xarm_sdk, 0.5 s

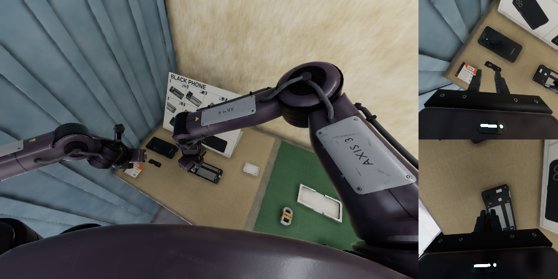R 404 98 910, 0 0 -100, 84 -54 0, 10. L 404 322 971, 45 4 -89, 9 -100 0, 30. Base. Head 5 54. Camera 128 10 1513, 58 5 -81, 9 -100 0
right.set_servo_cartesian([403.9, 98.1, 909.5, -179.9, 0.0, 57.1])
right.set_gripper_position(81)
left.set_servo_cartesian([403.9, 321.6, 970.8, -179.9, -26.9, 4.8])
left.set_gripper_position(229)
base.move(0.0, 0.0, 0.0)
head.move(5.1, 54.0)

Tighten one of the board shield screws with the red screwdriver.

right.set_servo_cartesian([403.6, 97.0, 908.6, -180.0, 0.1, 119.5])
right.set_gripper_position(1)
left.set_servo_cartesian([403.9, 321.6, 970.5, -179.8, -26.8, 4.8])
base.move(-0.1, -0.1, 0.0)
head.move(5.2, 54.0)
